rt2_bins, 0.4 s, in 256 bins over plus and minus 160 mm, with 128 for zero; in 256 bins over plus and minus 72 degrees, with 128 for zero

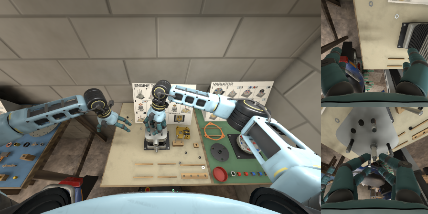R 377 35 1029, -31 18 -94, -58 -81 3, 17, tips 19 -17 131, 19 17 131, -19 16 131, -19 -16 131. L 399 245 1004, -1 0 -100, 0 -100 0, 112, tips 19 77 124, 19 -77 124, -19 -77 124, -19 77 125. Base. Head 0 52. Camera 130 1 1525, 62 0 -79, 0 -100 0

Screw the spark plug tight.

0 127 120 128 128 128 194 255 128 133 128 128 122 128 128 122 128 128 133 129 128 128 128 128 128 128 0 128 128 128 128 128 128 128 128 128 128 128 128 128 128 128 128 128
